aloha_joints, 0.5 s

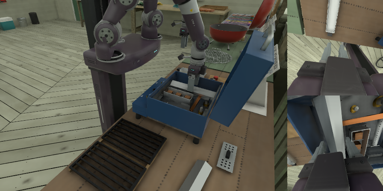R joints -32 32 28 91 -1 27 33, 401 25 145, 1 0 -100, 0 -100 0, 68. L joints 56 -6 43 118 1 25 -57, 201 398 218, 0 0 -100, 0 -100 0, 28. Torso joints 727. Base. Camera 582 -745 594, -44 70 -56, 85 53 0
[0.982, -0.111, 0.757, 2.065, 0.013, 0.429, -0.993, 0.30, -0.562, 0.567, 0.489, 1.596, -0.015, 0.477, 0.578, 0.72, 0.727, 0.000, 0.000, 0.000]

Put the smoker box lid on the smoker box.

[0.981, -0.111, 0.757, 2.065, 0.013, 0.428, -0.993, 0.30, -0.411, 0.285, 0.534, 1.856, -0.025, 0.378, 0.142, 0.72, 0.727, 0.000, 0.000, 0.000]
